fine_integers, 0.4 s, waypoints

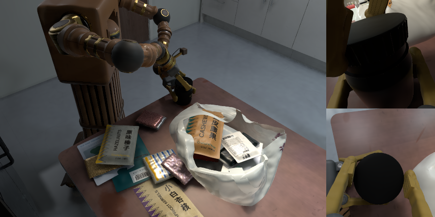R 467 -129 114, 58 18 -80, 30 -95 0, 78. L 470 -137 45, 61 -78 -14, -79 -61 0, 89. Camera 447 -1068 787, -6 74 -67, 100 8 0
46721,-12914,11373,-28605,-4398,-9597,7752,46976,-13682,4549,18121,-8837,15688,8922

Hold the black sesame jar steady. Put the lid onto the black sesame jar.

46713,-12850,10960,-28604,-4405,-9596,9445,46964,-13689,4564,18122,-8838,15684,7963
